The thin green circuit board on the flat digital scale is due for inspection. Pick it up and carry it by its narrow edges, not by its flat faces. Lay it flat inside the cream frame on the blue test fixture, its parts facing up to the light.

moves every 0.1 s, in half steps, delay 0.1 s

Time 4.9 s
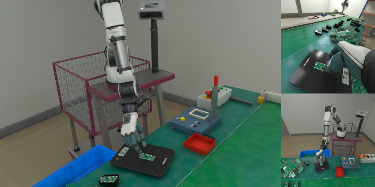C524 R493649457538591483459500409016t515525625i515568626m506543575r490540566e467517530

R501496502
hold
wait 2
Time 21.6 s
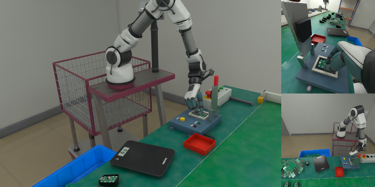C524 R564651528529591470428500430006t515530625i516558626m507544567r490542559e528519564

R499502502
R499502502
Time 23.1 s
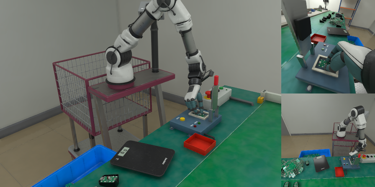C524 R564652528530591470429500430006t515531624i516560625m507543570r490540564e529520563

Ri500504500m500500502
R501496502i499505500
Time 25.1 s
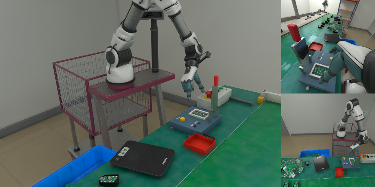C524 R560628533530591470428500430071t515488623i515606624m506543574r490541566e507505565

hold
hold
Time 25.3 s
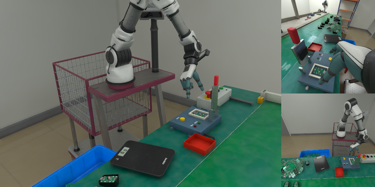C524 R559627534530591470429500430072t515488623i515606624m506543574r490541566e507505565

hold
R499498502
hold
R501498504
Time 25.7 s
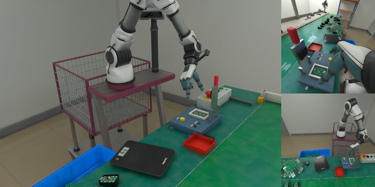C524 R559627534530591470429500430072t515488623i515606624m506543574r490541566e507505565

hold
hold
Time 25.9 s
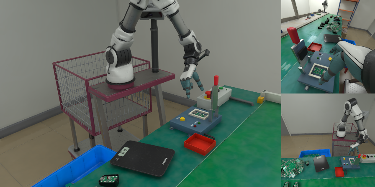C524 R560627534530591470429500430072t515488623i515606624m506543574r490541566e507505565

hold
hold
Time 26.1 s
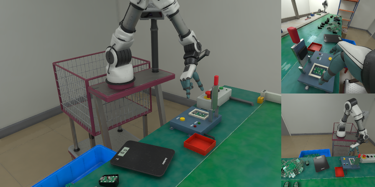C524 R560627534530591470429500430072t515488623i515606624m506543574r490541566e507505565

hold
hold
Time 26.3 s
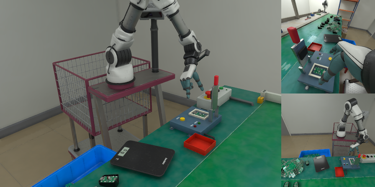C524 R560627534530591470429500430072t515488623i515606624m506543574r490541566e507505565

hold
hold
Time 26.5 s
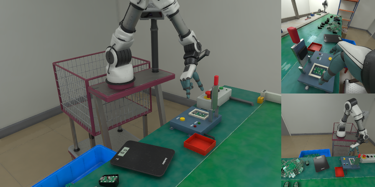C524 R560627534530591470429500430072t515488623i515606624m506543574r490541566e507505565

R499498502
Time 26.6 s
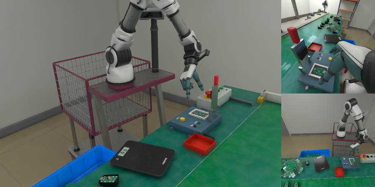C524 R560627534530591470429500430072t515488623i515606624m506543574r490541566e507505565

done
